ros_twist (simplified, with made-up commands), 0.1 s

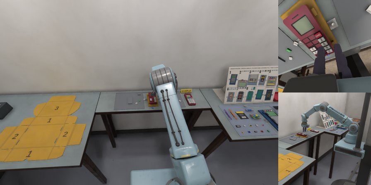R 698 13 874, 0 0 -100, -30 -96 0, 18. Camera 23 181 1536, 73 -4 -68, -5 -100 0

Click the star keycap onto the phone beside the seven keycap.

twist: {linear: {x: 0.016, y: -0.211, z: -0.039}, angular: {x: -0.01, y: 0.00, z: -1.33}}
gripper: {position: 0.018}
